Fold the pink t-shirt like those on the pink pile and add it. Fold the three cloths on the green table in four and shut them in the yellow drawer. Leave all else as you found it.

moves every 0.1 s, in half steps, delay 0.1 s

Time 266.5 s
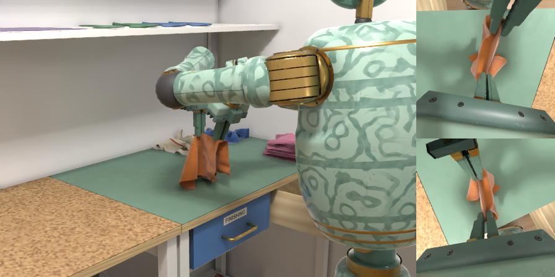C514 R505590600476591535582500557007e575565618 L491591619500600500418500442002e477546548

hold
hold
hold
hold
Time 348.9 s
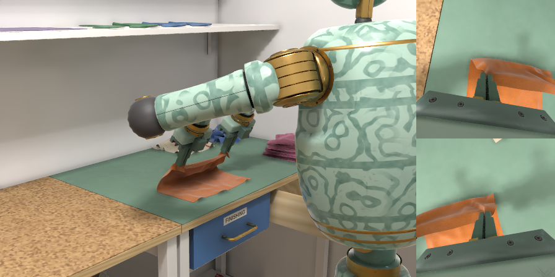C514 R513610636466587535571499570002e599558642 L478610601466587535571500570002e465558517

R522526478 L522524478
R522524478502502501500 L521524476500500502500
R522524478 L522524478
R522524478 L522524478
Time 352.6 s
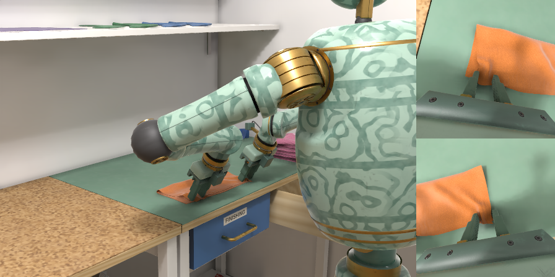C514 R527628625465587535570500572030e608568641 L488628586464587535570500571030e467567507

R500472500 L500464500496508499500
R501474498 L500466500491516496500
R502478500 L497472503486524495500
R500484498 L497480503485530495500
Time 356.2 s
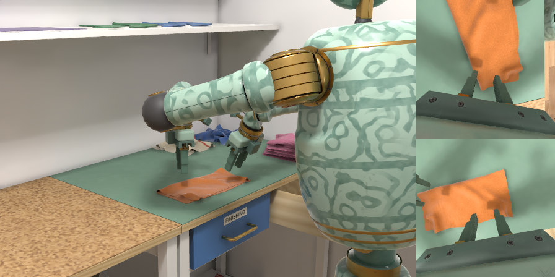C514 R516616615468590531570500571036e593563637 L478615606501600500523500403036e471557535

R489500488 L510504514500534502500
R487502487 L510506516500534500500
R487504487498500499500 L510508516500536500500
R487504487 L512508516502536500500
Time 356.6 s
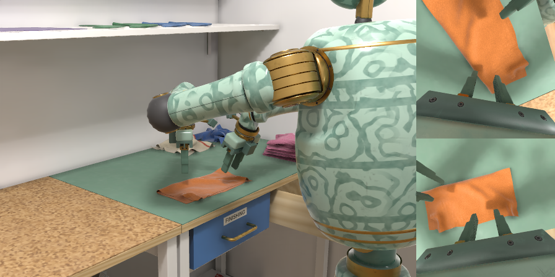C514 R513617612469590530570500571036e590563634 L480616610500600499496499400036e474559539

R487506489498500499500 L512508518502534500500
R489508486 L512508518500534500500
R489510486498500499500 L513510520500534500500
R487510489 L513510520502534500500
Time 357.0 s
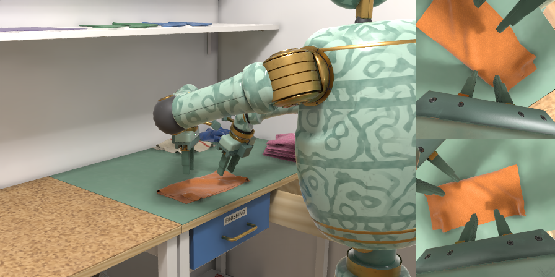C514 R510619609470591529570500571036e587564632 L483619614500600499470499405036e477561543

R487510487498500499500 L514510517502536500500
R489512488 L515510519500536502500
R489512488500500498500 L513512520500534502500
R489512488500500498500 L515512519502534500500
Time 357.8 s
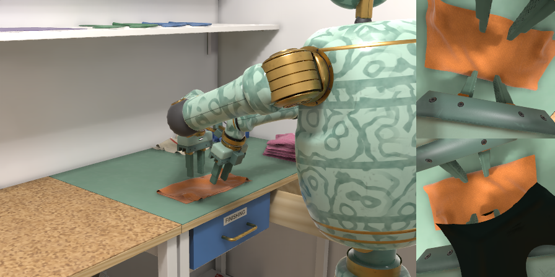C514 R505623605472593526570500572036e582566627 L488623621500600499431500428036e484564549

hold
hold
R503502497500502498500 L500504498
R507508494497502497500 L500510498
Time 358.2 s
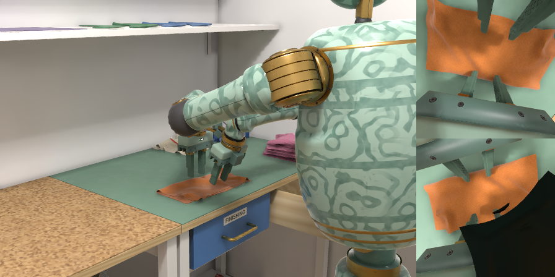C514 R505624605473593526570500572036e582566626 L488623621500600500431500428036e484564549

R507514494494500493500 L500516500
R507516494494500493500 L502520500500500502500
R505514495 L502518500
R502510500500500498500 L502512500500502500497
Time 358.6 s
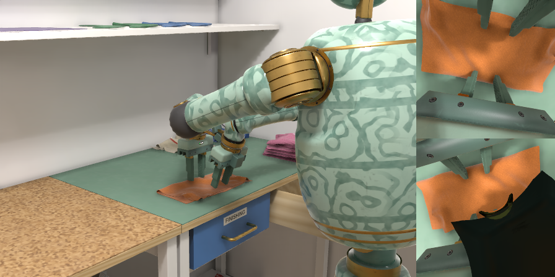C514 R506627604477594523570500571036e582567625 L488627621500600500431500428036e485566549

R500506500 L500506500
hold
hold
hold
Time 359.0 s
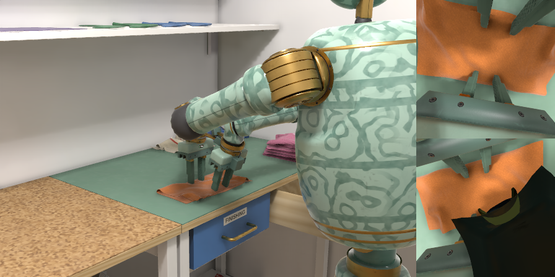C514 R506628604477595523570499571036e582568625 L488629621500600500430500429033e486566549

hold
L502498500500500500503
hold
hold
L500500498502500500497
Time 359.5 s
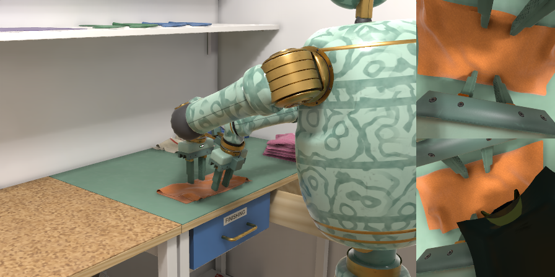C514 R506628604477595523570499571036e582568625 L488629621500600500430500429036e486566549

hold
hold
hold
L502500500
R500502500 L500502500
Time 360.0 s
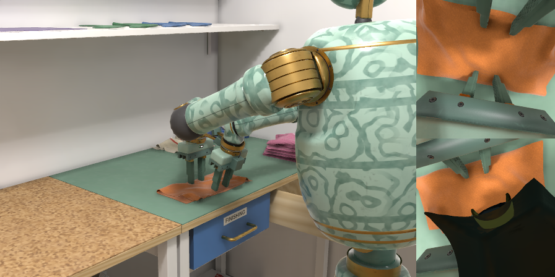C514 R506628604477595523570499571036e582568625 L488629621500600500430500429033e485566549

R500504500 L500504500500500502503
R500504500500500500497 L500506500
R500502500500500500496 L500506500498500500497
R500502500 L500506500498500500490
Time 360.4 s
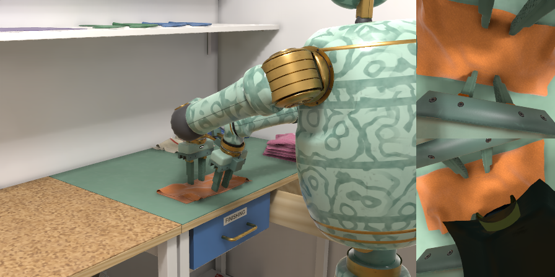C514 R506629604477595523570500571032e582568625 L488629621500600500430500429033e486566549

R500502500500500500503 L500506500500500500500
L500506498500500500509
hold
hold
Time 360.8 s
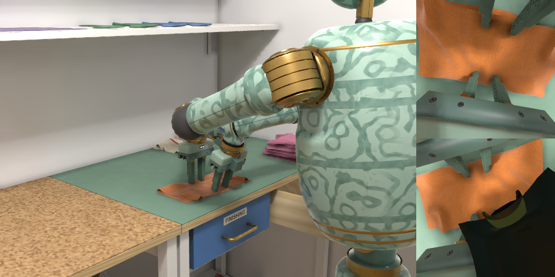C514 R506629604477595523570500571035e582568625 L488629622499600500430500429035e486566549

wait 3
R500504502
R500504502500500500496 L500506498500500500496
hold
R500504500500500500497
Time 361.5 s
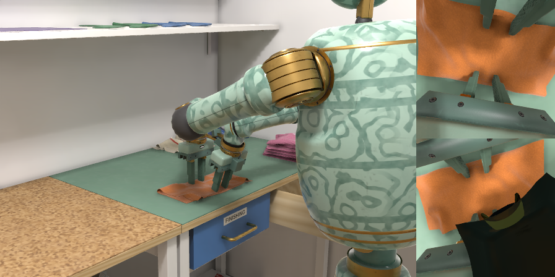C514 R506629604477595523570500571031e582568625 L488629622499600500430500429031e486566549

L500506498500500500497
hold
hold
R502504501500500498497 L500506498498500499497
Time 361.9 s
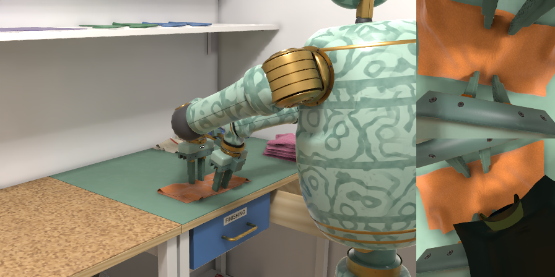C514 R506629604477594523570500571029e582568625 L488629622499600501430500429028e486566549

hold
R500504502500500500494 L500506498500498500494
hold
R500504500500502500495 L498506499500500500495
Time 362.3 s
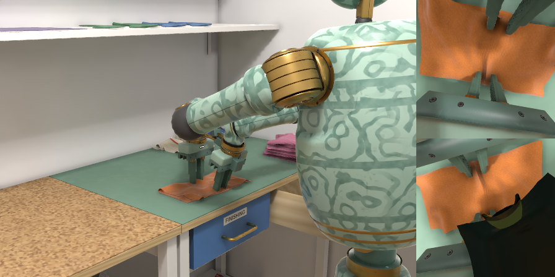C514 R506629604477595523570500572020e582568625 L488629622500600501430500428020e486566549

hold
R500506502500500498497 L500506498500500500497
hold
R502504501500500500497 L500506498498500500497
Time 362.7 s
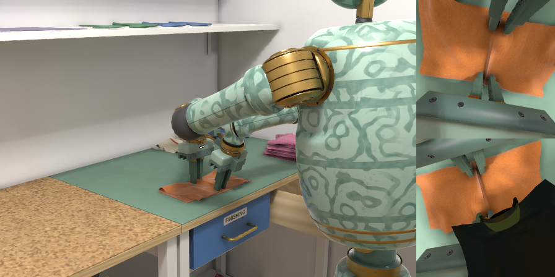C514 R506629604477595523570500571013e582568625 L488629621500600501430500428013e486566549

hold
R500504500500500500497 L500506500500500500497
hold
R500506500500500498495 L500506498500500500495
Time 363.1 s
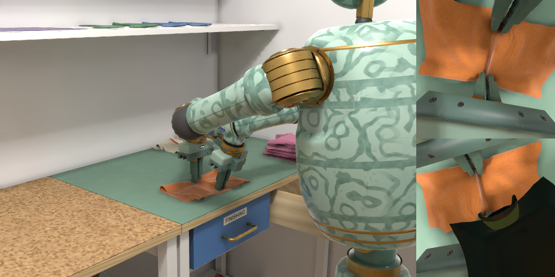C514 R506629604477594523570500571005e582568625 L488629622499600500430500428005e486566549

hold
R500504500500500500500
hold
hold
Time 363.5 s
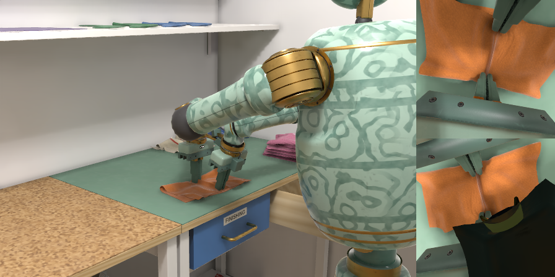C514 R506629604477595523570500571002e582568625 L488629622499600500430500428002e486566549

hold
R500496500
R500494500500500500518
R498494500
R500494500500500500529
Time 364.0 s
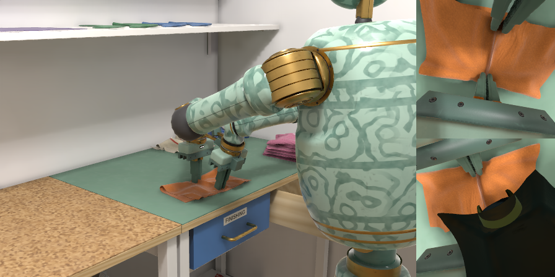C514 R506628604477595523570500571020e582568625 L488629622499600500430500428002e486566549

R503496497
R507498494
R507500494
R503502497
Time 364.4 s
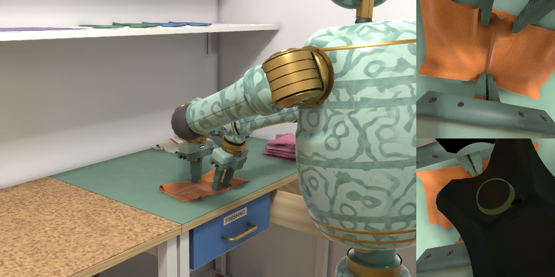C514 R507627603477595523570500571036e582568625 L488629622499600500430500428002e486566549

R502506500
R502508500
R500506500
hold
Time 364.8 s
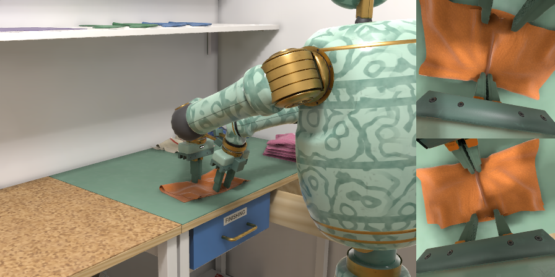C514 R507629603477595523570500571036e583569625 L488629622499600500430500428002e486566549

hold
hold
R500502500
hold
R500504500
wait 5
R500498500502500501500
R500496498505498505500
R501496498506498507500
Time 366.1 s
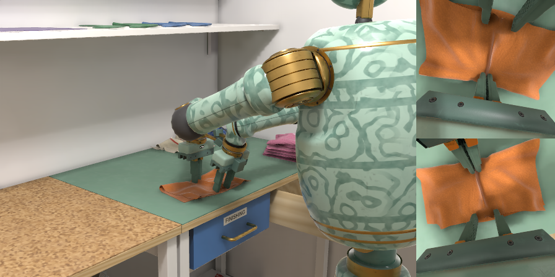C514 R507629603476594524570500571036e583569625 L488629622499600500430500428002e486566549

R505498495506500507500
R503502497
R502506500
hold
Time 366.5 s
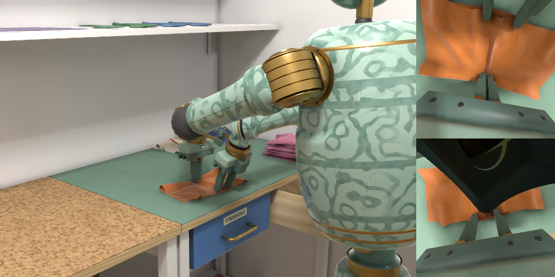C514 R508629602472592527570500572036e584570626 L488629622499600500430500428002e486566549

hold
hold
R500504502
hold
hold
R500506500
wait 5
R500504502500500500495
hold
hold
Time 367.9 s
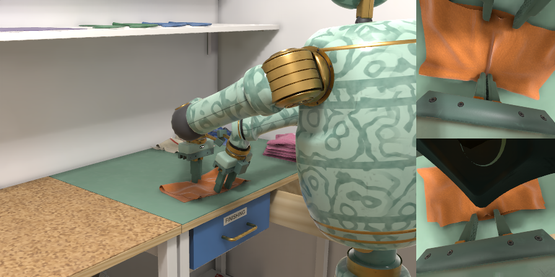C514 R508629602472592527570500572031e584570626 L488629622499600501430500428002e486566549

R500506500
hold
hold
R500504500
hold
hold
R500506500
hold
hold
R500504500
hold
hold
R500506500
hold
hold
R500504500
hold
hold
R500506500
hold
hold
R500504500
hold
hold
R500506500
hold
hold
R500504500
hold
hold
R500506500
hold
hold
R500504500
hold
R500506500
hold
hold
R500504500
hold
hold
R500506500
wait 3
R500504500
hold
R500506500500500498494
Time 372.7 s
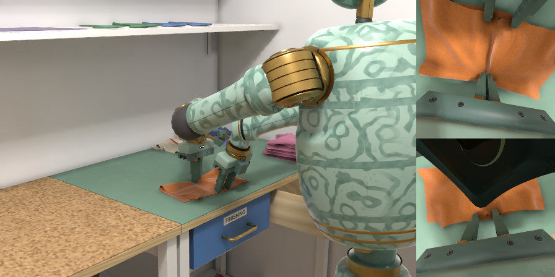C514 R508629602472592527570500572031e584570625 L488629622499600500430500428002e486566549

hold
hold
R500504500500500500500
R500504500500500500495
hold
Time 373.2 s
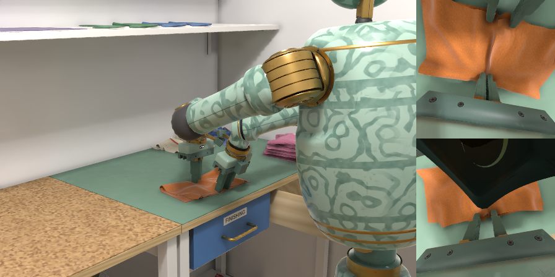C514 R508629602472592527570500572020e584570625 L488629622499600500430500428002e486566549

hold
R500506502
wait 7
R500504500
hold
hold
R500506502
hold
hold
hold
hold
R500504500
hold
R500506502
hold
hold
hold
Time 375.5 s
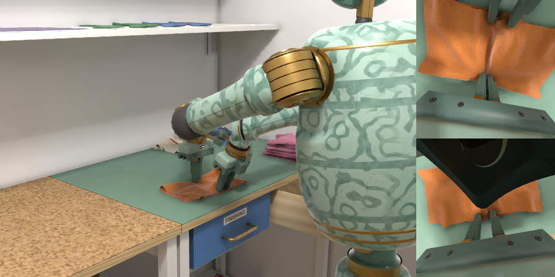C514 R508629602472592527570500572020e584570625 L488629622499600501430500428002e486566549

hold
hold
hold
R500504500
hold
hold
R500506502
hold
hold
hold
hold
hold
hold
hold
R500504500
hold
R500506502
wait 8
R500504500500500500494
hold
R502506501
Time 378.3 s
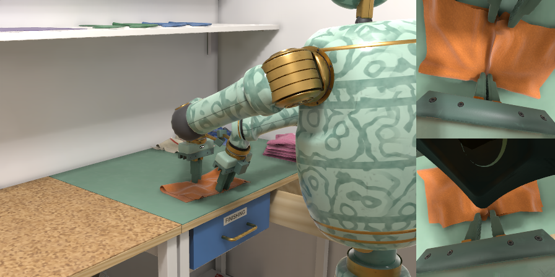C514 R508629602472592527570500572014e584570625 L488629622499600500430500428002e486566549

hold
R500506500500500498495
hold
hold
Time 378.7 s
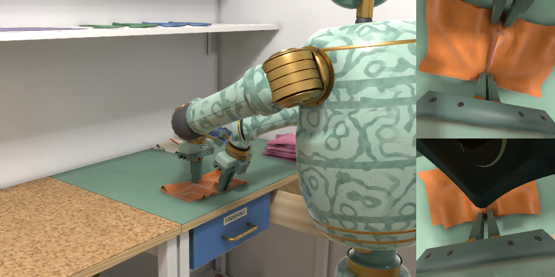C514 R508629602472592527570500572009e584570625 L488629622499600500430500428002e486566549

hold
R502504500500500500495
R500506500500500500495
hold
hold
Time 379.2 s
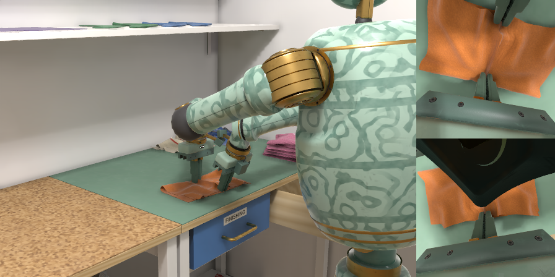C514 R508629602472592528570500572002e584570625 L488629622499600500430500428002e486566549

hold
R502504500
hold
R500506500
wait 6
R502504500
hold
R500506500
hold
hold
hold
hold
hold
R502504500
hold
R500506500
hold
hold
hold
hold
hold
R502504500
hold
R500506500
hold
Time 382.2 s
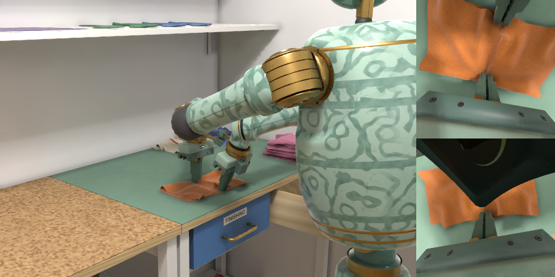C514 R508629602472592528570500572002e584570625 L488629621499600500430500428002e486566549

hold
hold
hold
hold
R502504500
hold
R500506500
hold
hold
hold
hold
hold
R502504500
hold
R500506500
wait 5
R500496500 L500498498
R500488500 L500490498
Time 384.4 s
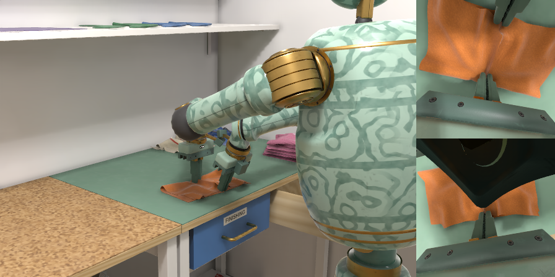C514 R508629602472592527570500572002e584570625 L488629621499600500430500428002e486566549

R500474500 L498476500
R500464500 L500464500
R502462500 L501460498
R500462500 L502462500
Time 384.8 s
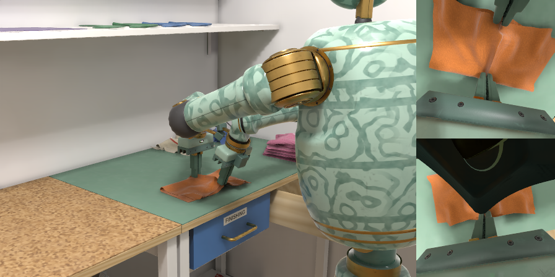C514 R508622603472592527570500572002e583567627 L488622621499600501430500428002e484564549

R500468500 L500470500
R500478500 L500478498
L500488498
R500496498 L502496500
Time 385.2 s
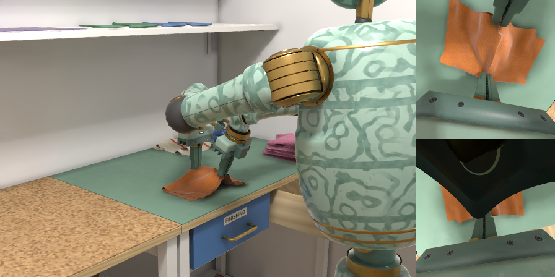C514 R508617603472592527570500572002e583564628 L488618621499600500430500428002e482561549

hold
hold
hold
R502490500 L500490500
R502478500 L500478500
